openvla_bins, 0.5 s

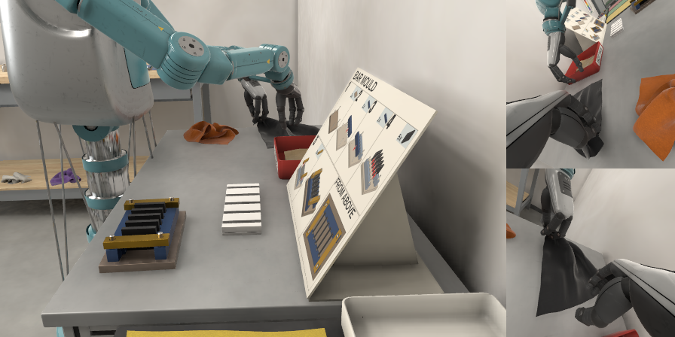R 103 -133 1274, 3 94 34, 57 -30 76, 34, tips 15 22 124, 21 71 126, 4 72 125. L 9 -162 1446, 3 94 34, -62 -25 75, 0, tips 13 -48 120, 22 -47 123, 4 -54 125. Base. Camera 383, -3 -94 -34

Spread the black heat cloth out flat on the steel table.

123 129 142 127 118 125 92 128 128 128 128 128 128 128 128 128 122 125 133 128 135 130 0 128 128 128 128 128 128 128 128 128 128 128 128
